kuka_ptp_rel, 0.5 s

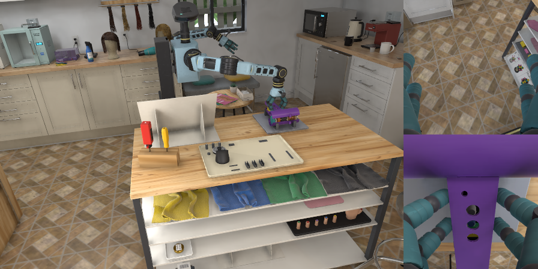R joints 100 64 -115 77 -82 76 11, 509 -441 97, -1 0 -100, -100 -1 1, 41, tips 19 -27 130, 19 31 131, -19 31 131, -19 -27 131. L joints 81 99 -64 139 -100 52 -60, 464 276 315, 75 -25 -61, -32 -95 0, 112, tips 19 66 131, 19 -66 131, -19 -66 131, -19 66 131. Torso joints 687. Base. Camera -185 -1964 793, 13 88 -46, 98 -18 -6

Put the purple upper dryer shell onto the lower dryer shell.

R: PTP_REL {A1 -1.21, A2 -0.70, A3 -0.06, A4 -1.04, A5 0.24, A6 -0.98, A7 -0.43}
R: GRIP(26.5)
